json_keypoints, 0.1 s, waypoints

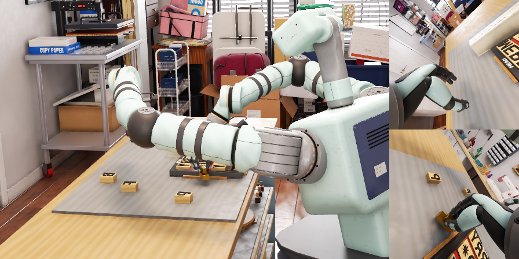R 470 74 56, -1 -3 -100, 50 86 -3, 6, tips 13 29 104, 17 48 105, 4 48 106. L 702 119 121, 0 0 -100, -77 64 0, 53, tips 13 -6 104, 18 -72 105, 3 -72 105. Base. Camera -658 1323 617, 66 -71 -26, -74 -67 -3
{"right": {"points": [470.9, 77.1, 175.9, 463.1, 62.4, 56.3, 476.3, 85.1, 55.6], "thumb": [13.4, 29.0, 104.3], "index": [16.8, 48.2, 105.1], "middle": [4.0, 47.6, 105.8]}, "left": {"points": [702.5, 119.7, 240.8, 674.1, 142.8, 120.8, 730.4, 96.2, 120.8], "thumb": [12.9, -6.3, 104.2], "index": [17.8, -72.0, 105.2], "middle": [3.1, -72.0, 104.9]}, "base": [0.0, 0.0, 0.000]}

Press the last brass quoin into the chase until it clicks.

{"right": {"points": [471.0, 34.5, 197.7, 456.8, 13.8, 79.9, 470.6, 28.1, 77.5], "thumb": [15.0, 51.5, 94.9], "index": [16.5, 33.6, 98.6], "middle": [3.7, 37.7, 100.8]}, "left": {"points": [701.7, 119.4, 240.8, 673.3, 142.5, 120.8, 729.7, 95.9, 120.8], "thumb": [13.0, -6.4, 104.2], "index": [17.7, -71.8, 105.1], "middle": [2.5, -71.3, 105.5]}, "base": [0.1, 0.1, 0.001]}
